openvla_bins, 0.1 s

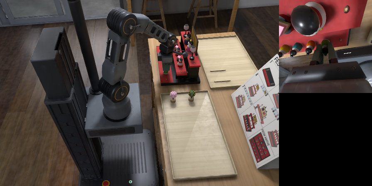R 151 -146 1377, 5 70 72, 2 72 -70, 17. Base. Camera 962, -6 -70 -72

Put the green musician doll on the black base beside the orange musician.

128 129 129 128 128 128 30 128 128 128
